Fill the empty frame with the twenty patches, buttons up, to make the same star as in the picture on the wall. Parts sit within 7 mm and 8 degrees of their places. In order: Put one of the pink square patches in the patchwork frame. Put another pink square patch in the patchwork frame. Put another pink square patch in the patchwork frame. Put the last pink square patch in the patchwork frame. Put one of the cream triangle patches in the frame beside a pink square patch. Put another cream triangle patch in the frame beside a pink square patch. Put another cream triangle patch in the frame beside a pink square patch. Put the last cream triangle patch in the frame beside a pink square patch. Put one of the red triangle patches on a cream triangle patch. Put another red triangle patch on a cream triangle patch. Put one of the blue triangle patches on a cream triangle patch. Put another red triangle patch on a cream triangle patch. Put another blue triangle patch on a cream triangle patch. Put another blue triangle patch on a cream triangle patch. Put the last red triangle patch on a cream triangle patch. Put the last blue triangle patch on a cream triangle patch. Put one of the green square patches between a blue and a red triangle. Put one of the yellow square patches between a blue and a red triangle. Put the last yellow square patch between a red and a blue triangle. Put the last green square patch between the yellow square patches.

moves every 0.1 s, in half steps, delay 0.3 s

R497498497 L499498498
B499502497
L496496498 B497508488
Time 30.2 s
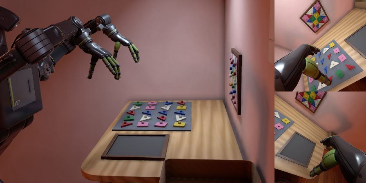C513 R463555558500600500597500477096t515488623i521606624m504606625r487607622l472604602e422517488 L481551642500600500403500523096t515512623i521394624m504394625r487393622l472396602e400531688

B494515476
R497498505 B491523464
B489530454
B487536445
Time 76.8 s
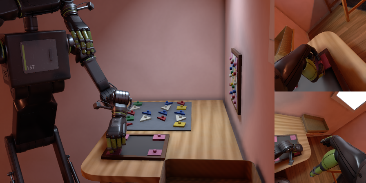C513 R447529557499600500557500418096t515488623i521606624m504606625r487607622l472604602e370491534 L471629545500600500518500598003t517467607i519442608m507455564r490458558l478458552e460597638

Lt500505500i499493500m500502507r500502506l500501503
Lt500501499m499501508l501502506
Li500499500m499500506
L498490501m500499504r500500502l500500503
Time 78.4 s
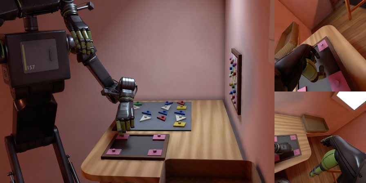C513 R447529557499600500557500418096t515488623i521606624m504606625r487607622l472604602e370491534 L479620571500600500510500599014t517474606i517432608m506457574r490460566l479461559e464596663

L530500598502492499500e483474582
L530500598500492500500e476472577
L531498599501492502500e471472571
L531498599503492500500e467474564
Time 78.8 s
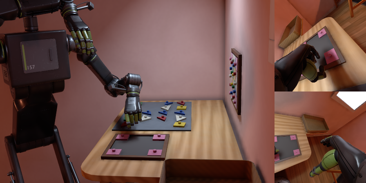C513 R447529557499600500557500418096t515488623i521606624m504606625r487607622l472604602e370491533 L487620593500600500504500600014t517474606i517432608m506457574r490460566l479461559e461592683

L530500598502492499500e464476556
L530500598500492500500e463478549
L530498598500492500500e464480541
L529504593503492500500e467484533
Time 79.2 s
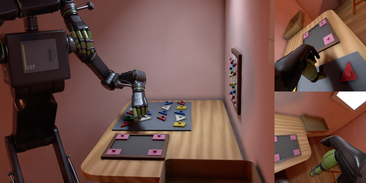C513 R447529557499600500557500418096t515488623i521606624m504606625r487607622l472604602e370491533 L494620615500600500498500600014t517474606i517432608m506457574r490460566l479461559e455586699

L527512585503494500500
L520516567500496500500
L512518545500496500500
L505514522
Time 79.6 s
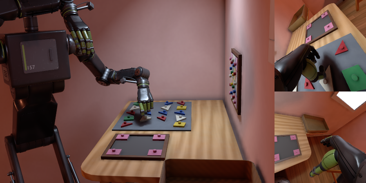C513 R447529557499600500557500418096t515488623i521606624m504606625r487607622l472604602e369491533 L501621636500600500492500600014t517474606i517432608m506457574r490460566l479461559e446582709

L501504507
hold
L497498500
Lt500497500i500503500
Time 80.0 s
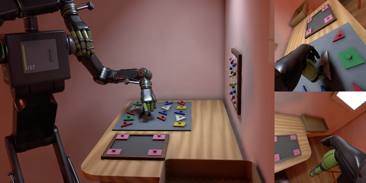C513 R447529557499600500557500418096t515488623i521606624m504606625r487607622l472604602e369491533 L504624647500600499490501599014t517474606i517432608m506457574r490460566l479461559e442581711

L496508498t500495500i500505500
L496518498
L499516498i501505500
L499508498i501505500
Lt500499500i501505500
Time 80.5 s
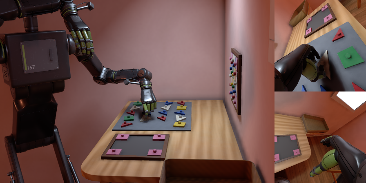C513 R447529557499600500557500418096t515488623i521606624m504606625r487607622l472604602e369491533 L504626647500600500490500599011t517471606i517435608m506457574r490460566l479461559e442581711

Lt500498500i500505500
Lt500497500i500505500
Lt500501500i500501500
Lt501498499i501502498m500500499r500500499l500500499
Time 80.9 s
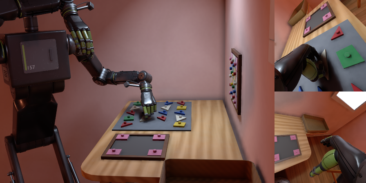C513 R447529557499600500557500418096t515488623i521606624m504606625r487607622l472604602e369491533 L504628646500600500490500599005t517468606i519441608m506457574r490460566l479461559e442582711

Lt501496498i501504497m500500497r500500497l500500497
L498490501
L497480500t500495498i501505498m500500497r500500497
L494470487t500496499m500500497r500500497l501499498
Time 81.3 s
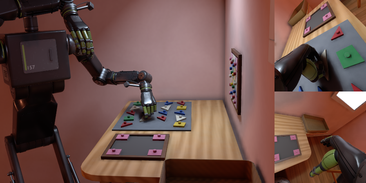C513 R447529557499600500557500418096t515488623i521606624m504606625r487607622l472604602e369491533 L504628646500600500489500599004t518468607i519443608m506457574r490460566l479461559e442582711

L488462471t499498499i500504498m500500497l501499498
L480462449502498499500i500503498m500500497r500499498l500499498
L472468427
L467478410500498500500
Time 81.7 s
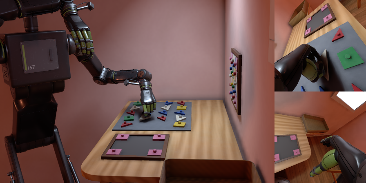C513 R447529557499600500557500418096t515488623i521606624m504606625r487607622l472604602e369491533 L504625645500600500490500599002t518467606i519443608m506456570r490460562l479460556e442581711

L462486404
L460492400
L460496400497498500500e529530444
L460496400t501498499i501505498e524534435
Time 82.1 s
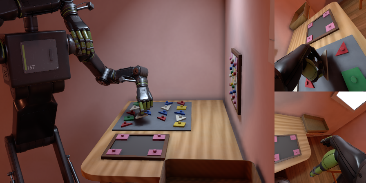C513 R447529557499600500557500418096t515488623i521606624m504606625r487607622l472604602e369491533 L498619631500600501488499599002t517466606i518442608m506456567r490459560l479459554e447583708

L458496400500498500500t501497498m500499499r499499499e526534428
L459496401500498500500i501506497l500500499e523534421
L460496400499498498500t500496498m500499498r500499498l500499498
L460498400m500500497r500499498
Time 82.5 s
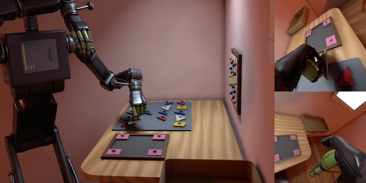C513 R447529557499600500557500418096t515488623i521606624m504606625r487607622l472604602e370491533 L490618608500600500487500599002t517466606i518442608m506456567r490459560l479459554e454589696

L459498401r500499498l500499498
L461500407498498501500m500500498r500499498
L463504416
L470512434499498498500
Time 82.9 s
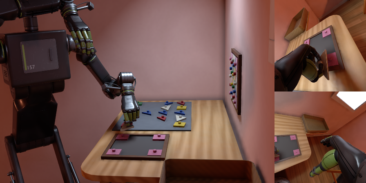C513 R447529557499600500557500418096t515488623i521606624m504606625r487607622l472604602e370491533 L482618586500600501485499599003t518467606i518442608m506455565r490458558l478459552e459596677

L478520456
L488524479t500497498i501505497
L495522494t500499499i501504498m500500501r500500501
L498514501m500500503r500501502l501501502
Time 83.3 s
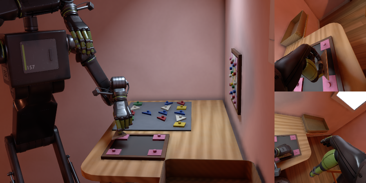C513 R447529557499600500557500418096t515488623i521606624m504606625r487607622l472604602e370491533 L475620568500600501484499599003t518467606i518442608m506455563r490457556l478458551e458600659

Lr500501503
Lm500501503l501501503
hold
hold
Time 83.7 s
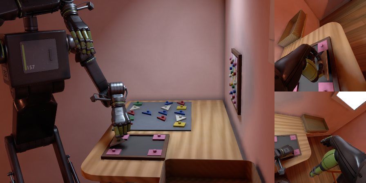C513 R447529557499600500557500418096t515488623i521606624m504606625r487607622l472604602e370491533 L474625565500600500484500599003t518467606i519442608m506455564r490458557l478458552e456601658

hold
L498498501
L497502503
L497506503500498500500
L497508500
L497508500
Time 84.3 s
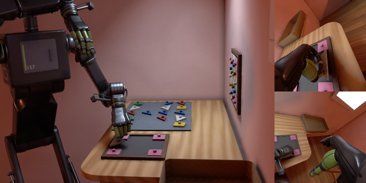C513 R447529557499600500557500418096t515488623i521606624m504606625r487607622l472604602e370491533 L474625565500600500484500599002t518467606i519442608m506456567r490458560l479459554e456601658

L496510501
L494510502
L493508501
L493506501
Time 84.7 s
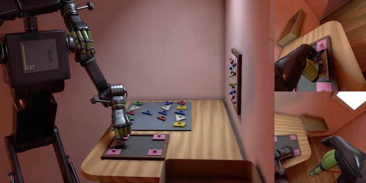C513 R447529557499600500557500418096t515488623i521606624m504606625r487607622l472604602e370491533 L474627565500600500483500598002t518467606i519442608m506456567r490458560l479459554e455601659

hold
hold
Li500503498m500500501r500500501
Lt500499500i500501500
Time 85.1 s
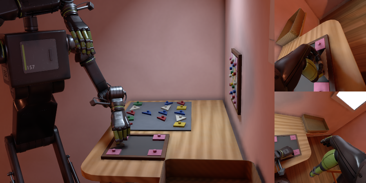C513 R447529557499600500557500418096t515488623i521606624m504606625r487607622l472604602e370491533 L473629565500600500483500598003t518467606i519442608m506456567r490458560l479459554e454602660

L497498500t500501500i500499500m500500499r500500499
Lt500503500i500497500m500500499r500500499
Lt500505500i500495500
Lt499509500i499490499m500500503r500500502l500500502
Lt500505500i499493500m500500505r500500503l500502503
Lt500501500i499496500m500500506
L498496501r500500502l500501503
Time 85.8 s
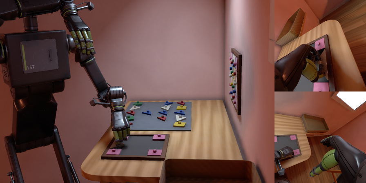C513 R447529557499600500557500418096t515488623i521606624m504606625r487607622l472604602e370491533 L473629565500600500483500599009t518471606i519438608m506457567r490458560l479459555e454602660

L498490501m500500503r500500502
L498480501
L503472513500496500500r500500502
L509468529500490500500r500501501e497500513
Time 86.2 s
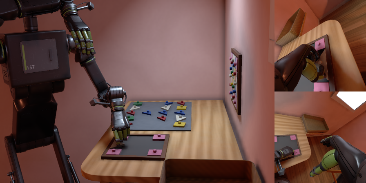C513 R447529557499600500557500418096t515488623i521606624m504606625r487607622l472604602e370491533 L473629565500600500483500599014t518474607i517433608m506457573r490458563l478461558e454602660

L517470551500482500500
L523474574500474500500r500501501
L530482592502468499500
L531492599502466499500
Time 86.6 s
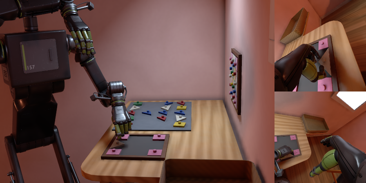C513 R447529557499600500557500418096t515488623i521606624m504606625r487607622l472604602e370491533 L474623569500600500478500597014t518473607i517432608m506457574r490459565l478461559e454601661

L531496602500464500500
L529498603500464500500
L528498605503464500500e449486569
L525498604503464500500
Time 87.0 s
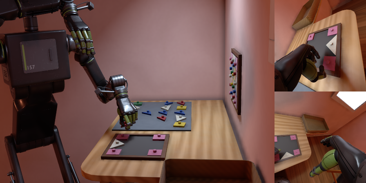C513 R447529557499600500557500418096t515488623i521606624m504606625r487607622l472604602e370491533 L481620590500600500455500589014t518473607i517432608m506457574r490460566l478461559e450600676

L522498604502464499500
L519500604502464499500
L516500606500464500500
L512498608500464500500
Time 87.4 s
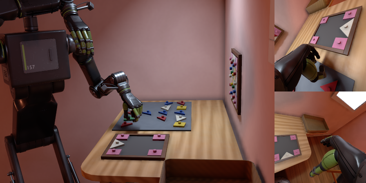C513 R447529557499600500557500418096t515488623i521606624m504606625r487607622l472604602e370491533 L487620613500600500432500573014t518473607i517432608m506457574r490460566l478461559e439597693

L509498607503462500500
L506498607503464500500
L503500607502464499500
L501500607502464499500
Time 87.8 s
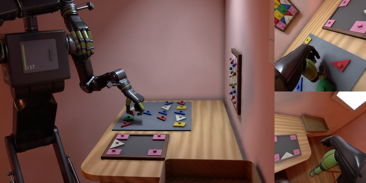C513 R447529557499600500557500418096t515488623i521606624m504606625r487607622l472604602e370491533 L491620637500600499414500552014t518473607i517432608m506457574r490460566l478461559e423591704

L498498606500464500500
L495498606500464500500
L492500606503464500500
L492500606503464500500
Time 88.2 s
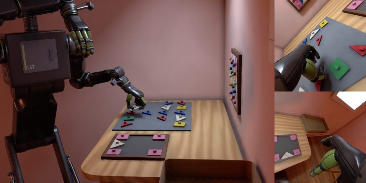C513 R446529557499600500557500418096t515488623i521606624m504606625r487607622l472604602e370491533 L492620660500600499403500526014t518473607i517432608m506457574r490460566l478461559e408584709

L491504601502466499500
L491510591502470499500
L491516570500476500500
L493520548500484500500
